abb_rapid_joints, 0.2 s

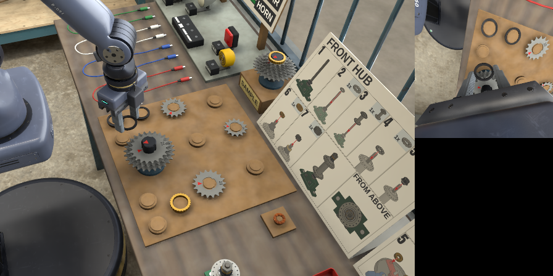R joints 24 23 118 0 39 32, 340 -122 101, 1 0 -100, 83 56 1, 43. Torso joints 506. Base. Camera 213 -766 828, 30 56 -77, 92 -40 7
MoveAbsJ [23.7,22.8,117.6,0.4,39.3,32.1], vmax, fine, tool0;
g_MoveTo 43.2;
Set_torso [506.2];
Set_base [0.0,0.0,0.0];

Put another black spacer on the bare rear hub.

MoveAbsJ [28.6,24.2,110.8,0.1,44.9,27.4], vmax, fine, tool0;
g_MoveTo 30.8;
